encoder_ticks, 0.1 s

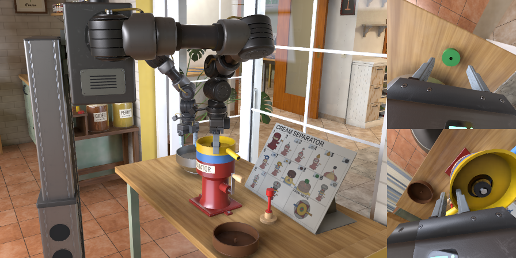R joints 91 3 -116 108 -65 -6 30, 414 -44 249, 0 0 -100, 30 96 0, 24. L joints 68 51 -124 63 -38 8 -133, 459 551 65, 0 0 -100, 89 45 0, 78. Torso joints 913. Base. Camera 28 -1229 678, 24 93 -28, 97 -25 0
3088,2083,733,3274,1307,1978,2392,24,2827,2631,634,2770,1618,2136,537,78,913,0,0,2048

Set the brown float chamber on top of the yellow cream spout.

3126,2116,759,3312,1287,2008,2436,24,2828,2631,634,2773,1617,2134,538,78,913,0,0,2048
